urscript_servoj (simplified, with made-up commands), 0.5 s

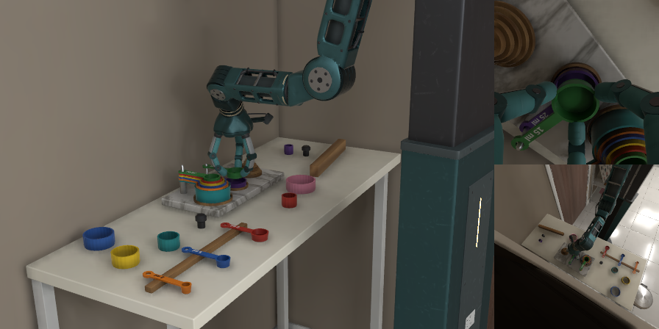R joints -9 7 83 -38 -78 -105, 446 -12 67, 0 0 -100, -46 89 0, 43, tips 0 -31 152, 25 15 151, -25 14 152. Torso joints 832. Base. Camera -588 1151 590, 62 -72 -31, -77 -64 -3
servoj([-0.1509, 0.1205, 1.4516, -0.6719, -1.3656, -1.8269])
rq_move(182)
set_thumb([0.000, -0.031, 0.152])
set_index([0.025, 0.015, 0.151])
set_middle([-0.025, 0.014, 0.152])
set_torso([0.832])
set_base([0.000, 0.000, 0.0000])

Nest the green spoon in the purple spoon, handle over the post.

servoj([-0.1509, 0.1280, 1.3805, -0.6820, -1.3154, -1.7846])
rq_move(207)
set_thumb([0.000, -0.027, 0.151])
set_index([0.020, 0.012, 0.149])
set_middle([-0.020, 0.011, 0.150])
